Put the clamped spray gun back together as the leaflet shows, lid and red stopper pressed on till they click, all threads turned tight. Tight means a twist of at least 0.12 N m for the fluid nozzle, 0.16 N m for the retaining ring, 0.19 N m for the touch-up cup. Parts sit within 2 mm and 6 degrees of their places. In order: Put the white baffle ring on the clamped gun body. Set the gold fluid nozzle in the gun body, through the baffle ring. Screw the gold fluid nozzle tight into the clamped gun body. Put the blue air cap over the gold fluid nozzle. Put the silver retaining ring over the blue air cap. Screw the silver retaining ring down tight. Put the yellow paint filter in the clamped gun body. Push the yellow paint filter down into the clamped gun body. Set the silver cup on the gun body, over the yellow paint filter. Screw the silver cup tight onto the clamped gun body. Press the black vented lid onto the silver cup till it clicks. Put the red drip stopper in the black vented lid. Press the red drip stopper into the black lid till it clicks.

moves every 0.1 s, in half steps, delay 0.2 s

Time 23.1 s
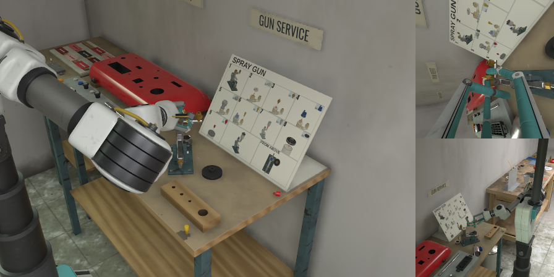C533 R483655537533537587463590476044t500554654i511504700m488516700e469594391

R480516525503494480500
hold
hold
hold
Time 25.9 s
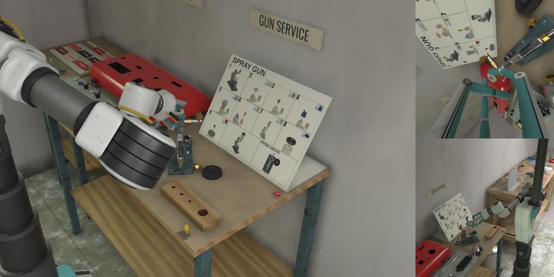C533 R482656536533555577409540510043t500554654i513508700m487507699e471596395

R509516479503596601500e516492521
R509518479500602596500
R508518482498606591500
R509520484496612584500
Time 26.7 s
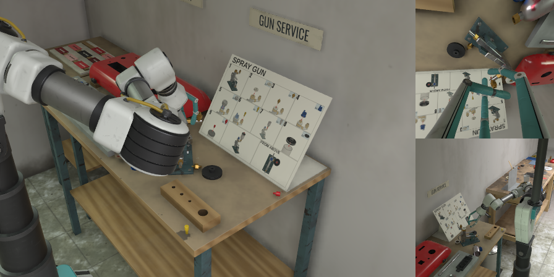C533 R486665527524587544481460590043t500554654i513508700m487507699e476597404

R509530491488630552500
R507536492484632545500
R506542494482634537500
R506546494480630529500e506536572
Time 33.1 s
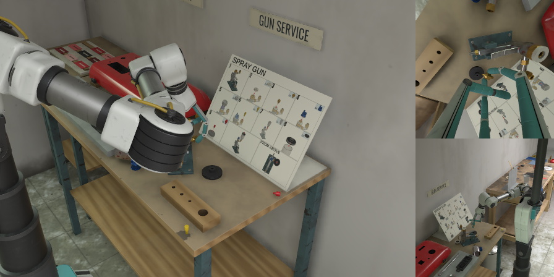C533 R489670519518595526548468582044t500554654i514507699m486507699e478600410

R483462514506376428500e474464432
R482466517505380422500
R481470520504384416500
R481474524500388409500
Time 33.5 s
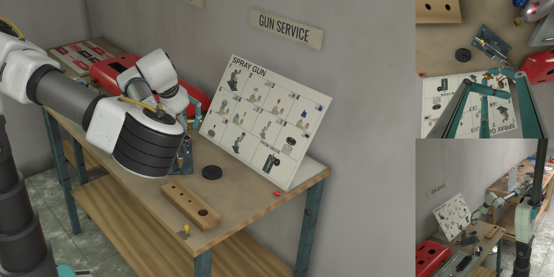C533 R487663522525585546470461587044t500554654i514507699m486507699e474594399

R481476527499394402500
R480478529496400397500
R480480529496404393500
R477482533494410387500
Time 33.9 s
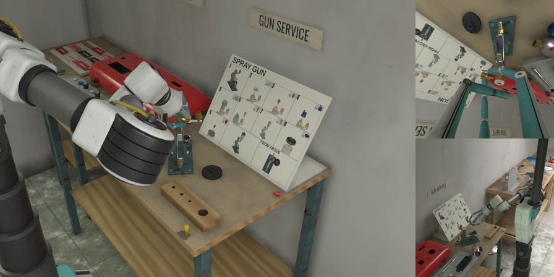C533 R485658527530571564413493549044t500554654i514507699m486507699e471592392

R478486535494418382500
R476484539492424379500
R475486541492432374500e501524513
R472488548490438371500
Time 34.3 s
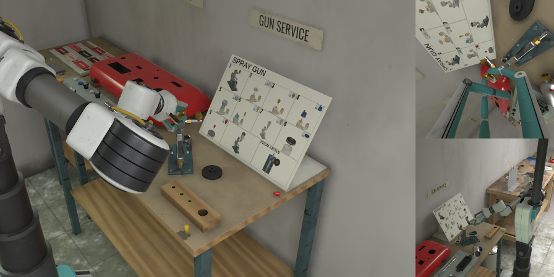C533 R483654533534552578414551503044t500554654i514507699m486507699e468594390

R472492552491448372500
R472504552494462403500
R477518545498478439500
R482518530
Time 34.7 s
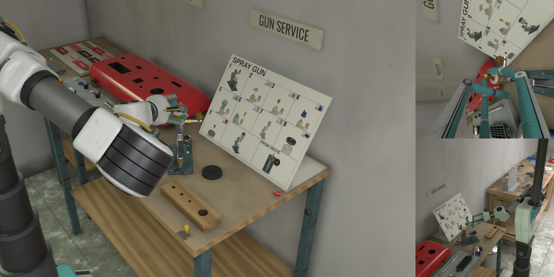C533 R479652541536532588471593478044t500554654i514507699m486507699e469599394

hold
hold
hold
hold
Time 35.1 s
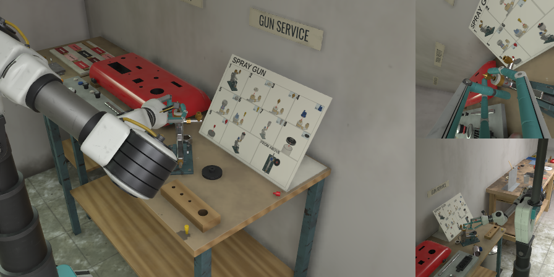C533 R477654546535525590490597476044t500554654i514507699m486507699e470605399

R499496503498500505500
R502496504497500511500
R500498504497500511500
R499502503498500508500
R496506502
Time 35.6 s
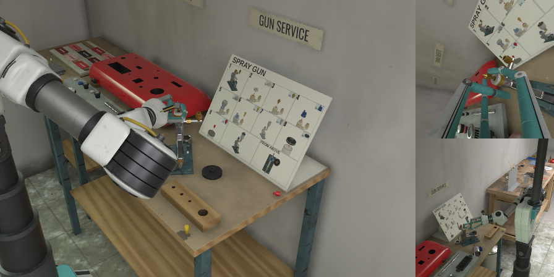C533 R477654546534527590488596476044t500554654i514507699m486507699e471605399

R496510502
R496512500
R497512499
R497508499
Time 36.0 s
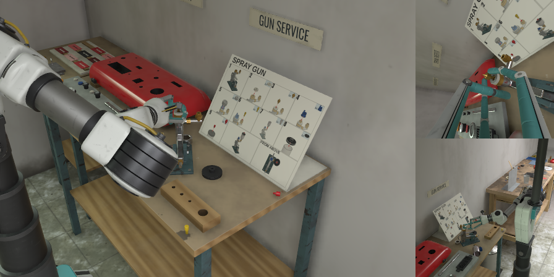C533 R477656546533529590485596475044t500554654i514507699m486507699e471604400

hold
R496500502
hold
hold
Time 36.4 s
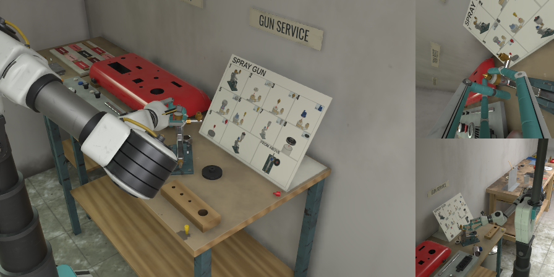C533 R477658546533529590485596475044t500554654i514507699m486507699e470605400

Ri508505500m492504499
Rm493504499
Ri507505499m493504499
Ri507505500m495503500
Ri503503500m498501501
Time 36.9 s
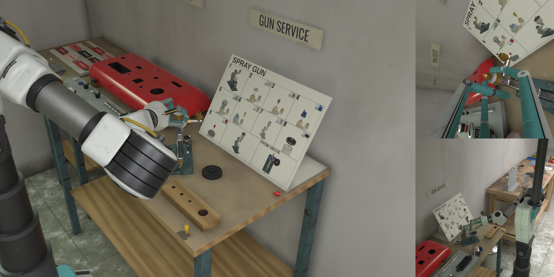C533 R477658546533529590485596475053t500554654i521510699m480511698e470605400

Ri499500501m500500501
Rm501500501
Ri497499500
Ri498500500
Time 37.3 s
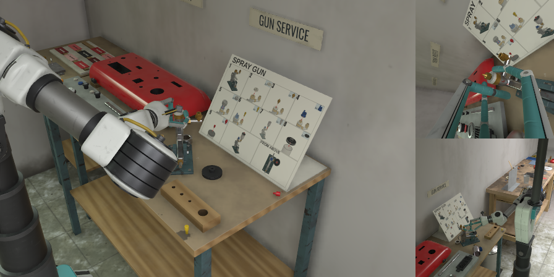C533 R477658546533529590485596475058t500554654i523513699m478512699e470605400

hold
Rm501500500
hold
hold
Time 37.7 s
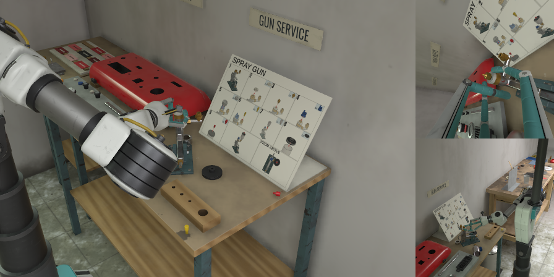C533 R477658546533529590485596475056t500554654i522512699m478512699e470605400

R499484503484500504500i498499500e516466505
R500474504467500511500
R499466507454500516500
R498472508446500518500i501500500
R497476506440498520500i501501500
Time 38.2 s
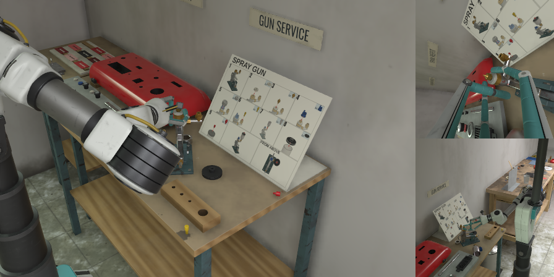C533 R478656546533535588483594469055t500554654i520512699m479512699e473602401

R496478505438498520500
R494478506435498522500
R494478506431498524500
R496476509428498524500
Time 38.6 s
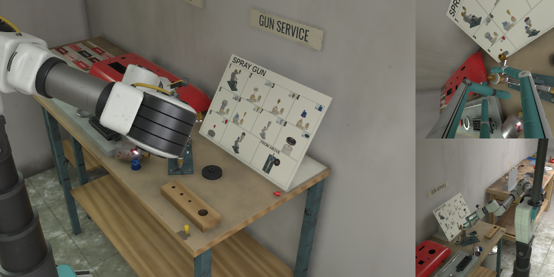C533 R478654547527562573474578443055t500554654i521512699m479512699e481588409

R499474510423498526500
R499472514420498528500e519392654
R497478515421500530500
R493494516426500527500
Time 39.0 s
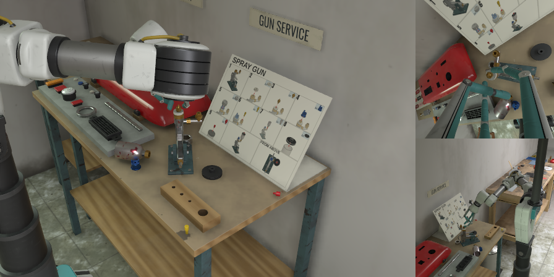C533 R478652547517588545467548419055t500554654i521512699m479512699e487570428

R491502512444500522500
hold
R494500501485500506500
hold
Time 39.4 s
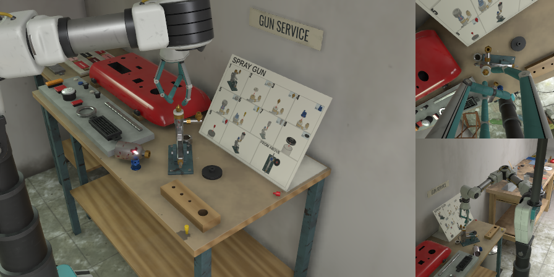C533 R478652547503600506463507407055t500554654i521512699m479512699e488559454

hold
hold
Rt500466530i494496500m506496500
Rt500436542i498498500m502498500
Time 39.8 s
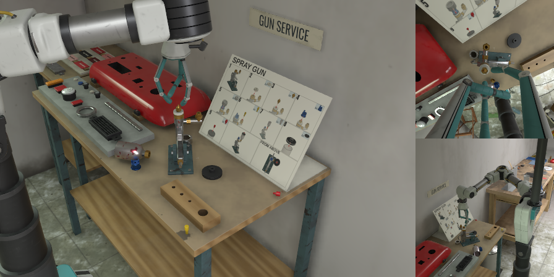C533 R477652546500600500463500407055t500554654i521512699m479512699e487558458

Rt500444533i499499500
Rt500460515
hold
hold
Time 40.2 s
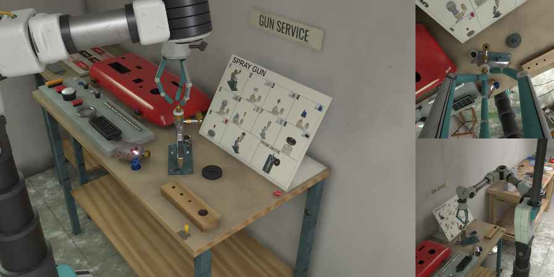C533 R477652547500600500463500407018t500496694i518510699m482510699e487558458

R496502500
R496516502
R496532502500498500500
R498538501
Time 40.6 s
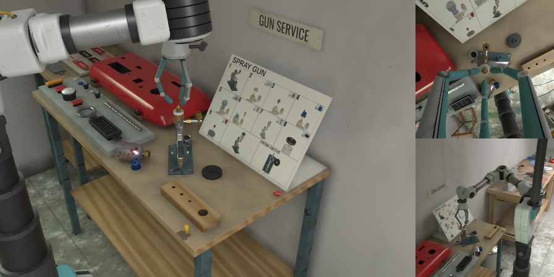C533 R477652547500600500463500407030t500479699i518510699m481510699e487558458

R498532501
R498520501
hold
hold
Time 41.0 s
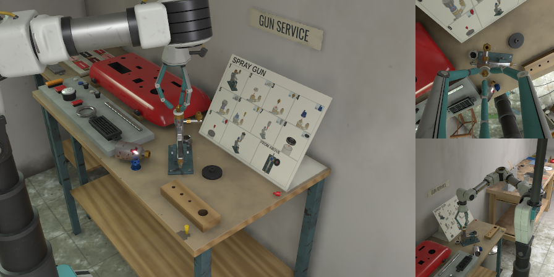C533 R477657547500600500464500407030t500479699i518510699m481510699e487561459

hold
hold
Rt500506500i495497500m505498500
Rt500511500i490495500m510495500
Rt500501500i498499500m502499500
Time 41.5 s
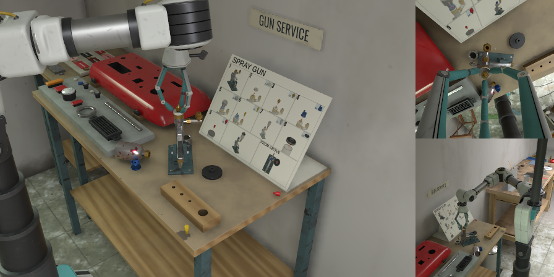C533 R477659547500600500464500407030t500479699i518510699m481510699e487562459

Rt500505498i492496497m508496497
Rt500510496i486492494m513492495
Rt500516495i480489492m519489493
Rt500511497i484491494m514492495
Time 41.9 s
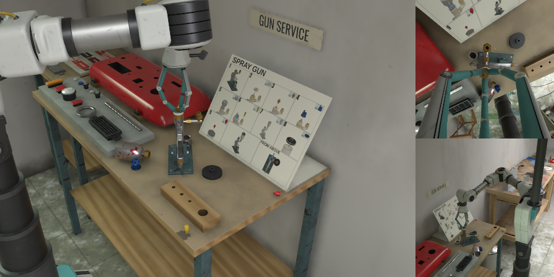C533 R477659547500600500464500407014t500487698i512507699m489507698e488562459

Rt500508498i487493496m511494496
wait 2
R496500500500530500500t500509497e500496500
R496500500500578500500
R497500499500622500500
R497500499500646500500e500500500
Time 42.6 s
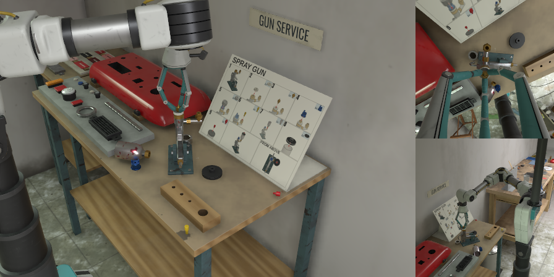C533 R477659547500600500461500408012t500488699i511506699m490506698e488562459

R497498499500654500500i485493494m512493495
R496498500499656498500t500511496i484492493m514491494
R496498500499656498500t500513495i482491492m516490493e500500500
R496500500499658498500m517490493
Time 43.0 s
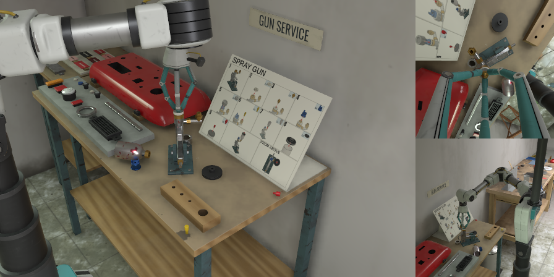C533 R477659547500600500410500456012t500488699i511506699m489506698e487561459

R496498500500658500500e500494496
R496498500502658499500
R496498500502658499500
R496498500500658500500e501502497
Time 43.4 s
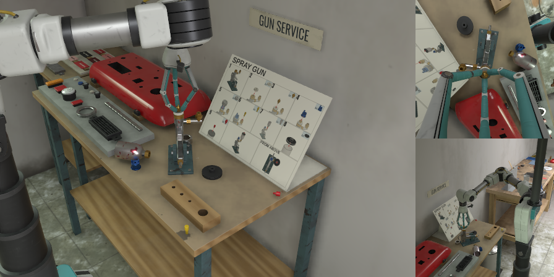C533 R477659547500600500409500541012t500488698i511506699m489506698e487561459

R496498500500658500500
R496498500500658500500e500498500
R496498500500658500500
R496498500500656500500e499496503
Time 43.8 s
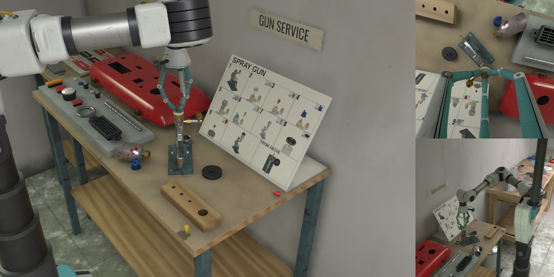C533 R477659547500600500474500596012t500488698i510506699m489506698e487561459

R496500500500656500500
R494498501500658500500
R494498501500658500500m518490492e500500500
R496498500500658500500
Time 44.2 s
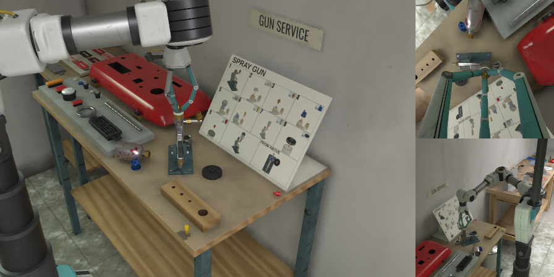C533 R477659547500600500557500582012t500488698i510506699m489506698e487560459

R496498502500658500500e499496503
R496498502499658498500
R496498502499658498500
R496498502500656500500e500500500
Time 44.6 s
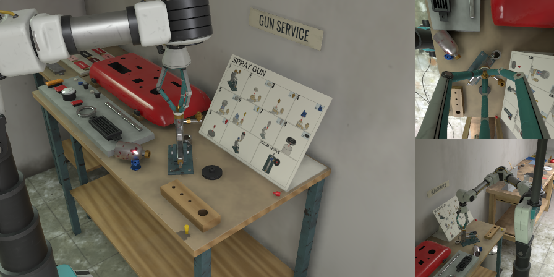C533 R477659547500600500600500508012t500488698i511507699m489507698e487560459

R496498502502626499500
R496498502502580499500
hold
Rt500507498i487493495m512493495
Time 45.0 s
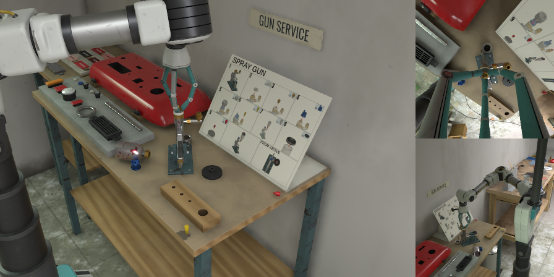C533 R477659547500600500572500431012t500488698i511507699m490507698e487560460

Rt500508498i485491494m514492494
Rt500510497i483490493m516490493
Rt500508498i487493495m512493495
R496498500500498500500t500502499i496498499m504498499
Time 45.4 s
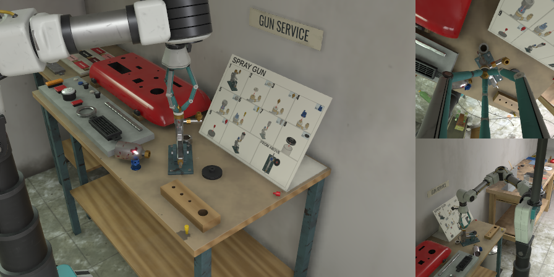C533 R477659547500600500560500420012t500488698i511507699m490507698e487560460

R496498500500496500500t500499500i501500500m499500500
R496500500500494500500t500498500i501501500m499501500
R498500501500494500500t500498500i501501500m498501500
R498500501500492500500t500497500i502501500m498501500
R497498499500482500500i503501500m497501500
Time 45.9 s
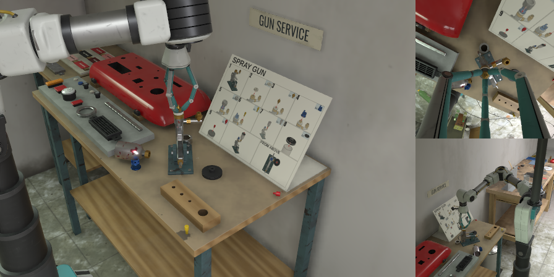C533 R477659547500600500562500421016t500487698i513508699m488508699e487560459

R497498499500442500500m498501500
R497498499500398500500i503501500e500500500
R497498499500366500500i502501500
R496498502500352500500t500498500m499500500
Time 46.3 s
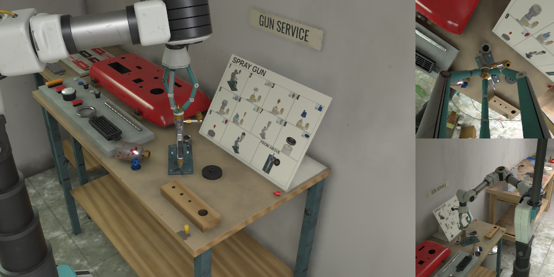C533 R477659547500600500575500434022t500484698i515509699m485509699e487560459

R496496502500348500500t500497501m498500501e501504497
R497496499500346500500t500497501
R497496499500344500500e500500500
R497498499500344500500i501500501
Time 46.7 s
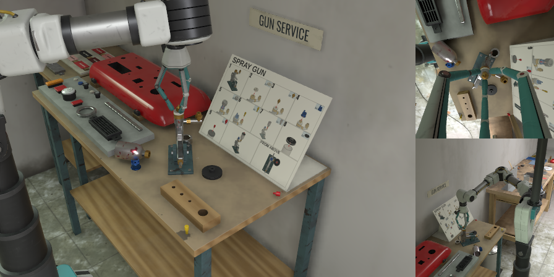C533 R477659547500600500600500508025t500481699i517510699m484510699e487560459

R497498499500344500500t500499500
R498498501500344500500e501504497
R497498499499344498500
R496496502500344500500
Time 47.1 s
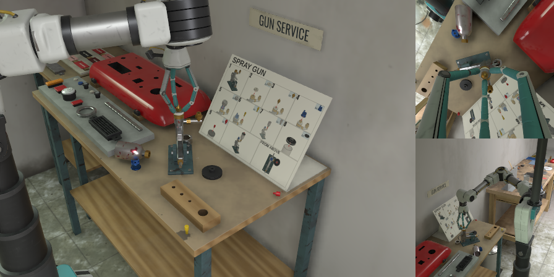C533 R477659547500600500558500581027t500480699i518510700m483510700e487561459

R496496500500344500500e500500500
R496498502500346500500
R498498501500346500500
R496498500500344500500e501504497
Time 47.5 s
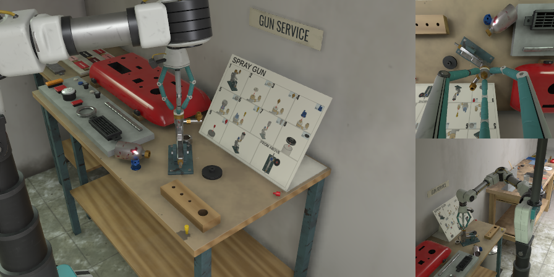C533 R477659547500600500475500597027t500480699i518510700m483510700e487561459

R497498499500344500500
R498496501500344500500e500500500
R498496501500344500500
R496496502500344500500e500500500
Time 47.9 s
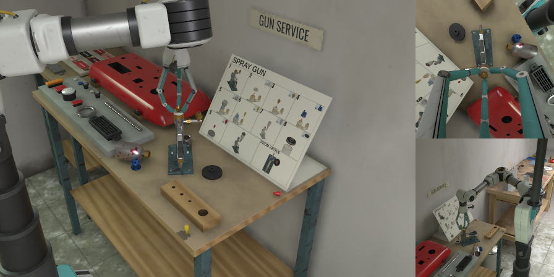C533 R477659547500600500410500544027t500480699i518510700m483510700e487561459

R496498500500346500500
R496498500500346500500
R497498499500344500500e501504497
R497498499500356500500
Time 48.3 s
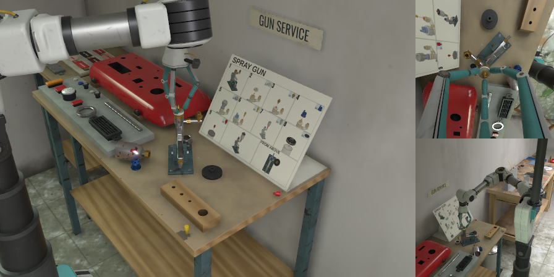C533 R477659547500600500408500460027t500480699i518510700m483510700e487562459

R497498499500398500500
R496498500500444500500
hold
hold
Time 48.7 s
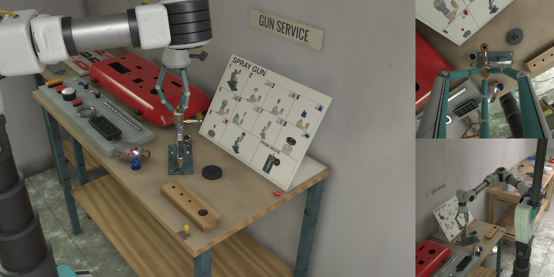C533 R477659547500600500458500409027t500480699i518510700m483510700e488562459

hold
Ri499499500m501500500
Rt500506500i495497500m505497500
Rt500510500
Rt500505500i495497500m505497500
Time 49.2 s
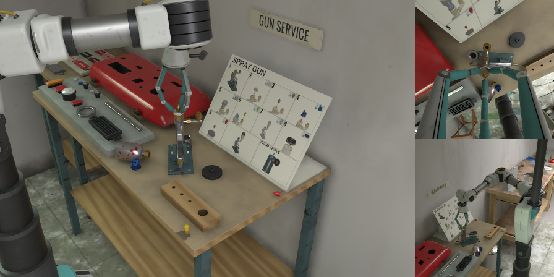C533 R477659547500600500463500407027t500480699i518510700m483510700e488562459

Rt500504500i499500499m505497499
Rt500504498i493496497m505497498
Rt500507497i489493495m509495496
R497500499500530500500t500508497i489493496m510494496
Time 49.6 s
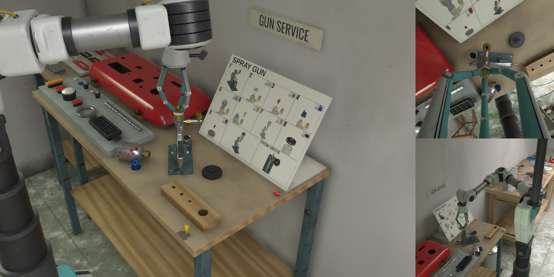C533 R477659547500600500463500407015t500487700i514508700m489506700e488562459

R497500499502576499500t500510497i487493496m511493495e500498500
R498500501502620499500i486493496m512493495
R498500501500644500500m512492495
R497500499500654500500t500510497e500500500
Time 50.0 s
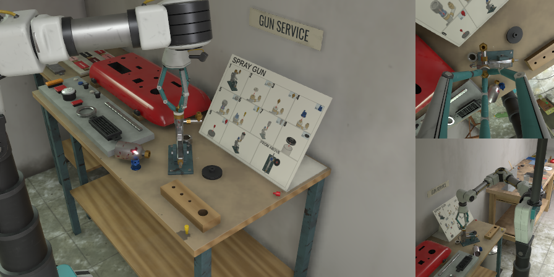C533 R477659547500600500443500418012t500488699i512506699m490506699e488562459

R499500498500656500500t500511497i485493495
R497500499500658500500t500513496i484492494m515491494e500496496
R497500499500658500500t500514495i482491493m517490493
R496500497500658500500t500515494i481490492m518489492
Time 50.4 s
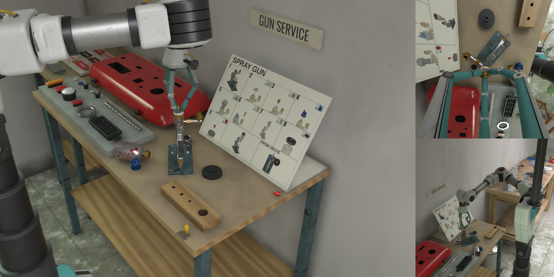C533 R477659547500600500401500488012t500488699i512506699m490506699e488562459

R496500497500656500500e500498500
R495500498500656500500t500514495i482490493
R495500498500658500500
R495500498500658500500e500500500
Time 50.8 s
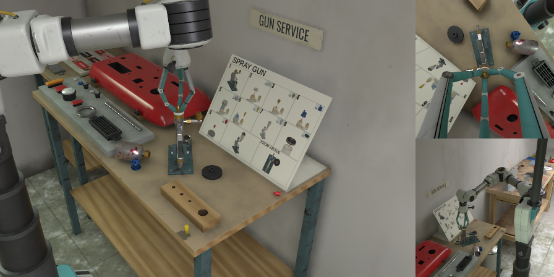C533 R478659547500600500427500569012t500488699i511507699m490506699e488562459

R495500498500658500500
R493500499500656500500
R493500499500656500500e500500500
R493500499500658500500
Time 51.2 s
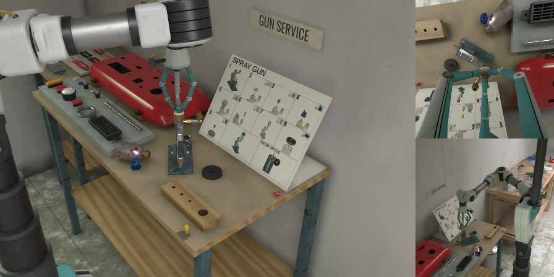C533 R478659547500600500507500600012t500488699i511506699m490506699e488561459

R494500501500658500500i482490493m517488492e499496503
R494500501500658500500
R494500501500656500500
R494500501500656500500e500500500
